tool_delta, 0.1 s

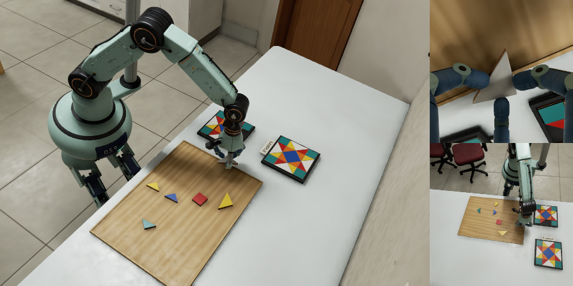R 126 992 877, -1 100 -1, -1 1 100, 28, tips 0 -23 132, 18 11 131, -19 11 132. Base. Camera 1036, 6 72 69, 100 -8 0

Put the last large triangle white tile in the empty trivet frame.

R479556499499500467485t500506497i495495497m506494496 B500500500
